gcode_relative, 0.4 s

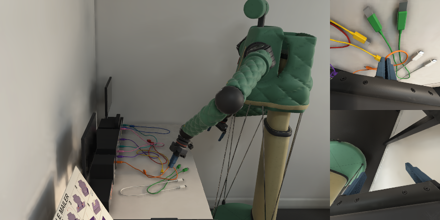R 246 -225 -5, 33 -15 -93, 68 -65 35, 110. L 514 421 48, 37 24 -90, -53 85 1, 4. Base. Camera 413 2043 889, 9 -95 -31, -99 -11 4

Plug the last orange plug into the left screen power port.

T2 G91 G1 X0.5 Y1.4 Z0.5 A0.0 B0.0 C0.0 S28.5
